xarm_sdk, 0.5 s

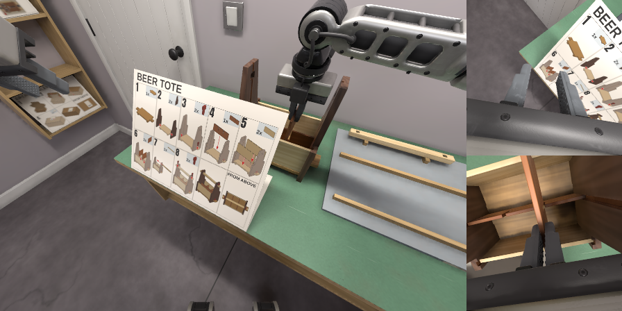R 501 -165 181, 16 -9 -98, -49 -87 0, 5. L 391 312 317, 61 11 -78, 18 -98 0, 36. Base. Head 0 49. Camera 118 0 456, 66 0 -75, 0 -100 0
right.set_servo_cartesian([500.9, -165.1, 181.3, 180.0, -10.4, -29.0])
right.set_gripper_position(40)
left.set_servo_cartesian([391.0, 312.2, 317.0, -179.9, -38.3, 10.2])
left.set_gripper_position(277)
base.move(0.0, 0.0, 0.0)
head.move(0.0, 48.8)

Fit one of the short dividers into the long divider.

right.set_servo_cartesian([500.8, -165.1, 174.4, 180.0, -10.5, -29.0])
right.set_gripper_position(0)
left.set_servo_cartesian([390.8, 312.2, 317.1, -179.9, -38.3, 10.2])
